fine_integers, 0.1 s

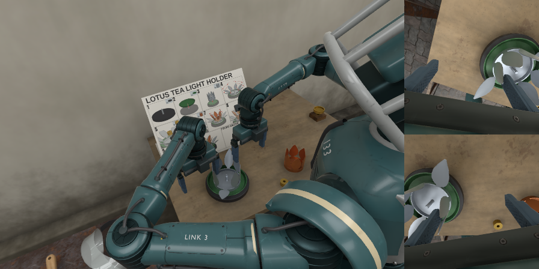R 392 -25 964, 0 2 -100, -13 -99 -2, 110. L 419 178 966, 0 1 -100, -14 -99 -1, 110. Base. Camera -4 452 1571, 62 -45 -64, -66 -75 -11
39150,-2504,96445,-31154,2035,-48,11000,41935,17769,96633,-31280,2211,51,11000,0,0,0

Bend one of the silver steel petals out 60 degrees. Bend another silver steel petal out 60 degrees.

38945,-4602,95745,-31264,2061,-12,11000,42144,19867,95933,-31170,2161,58,11000,-13,-8,0
